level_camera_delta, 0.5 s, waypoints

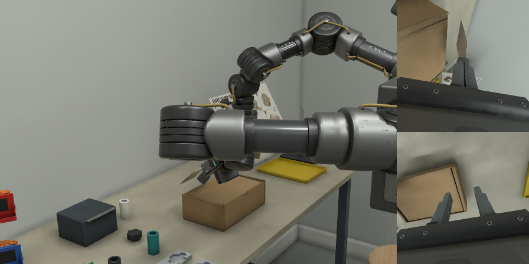R 121 444 1398, -5 100 4, 62 0 79, 44. L 9 439 1228, -39 44 81, -38 -88 29, 0. Base. Camera 607, -1 27 96, 100 3 0

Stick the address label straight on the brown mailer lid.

R500501500 L581508548501501501499 B500500500
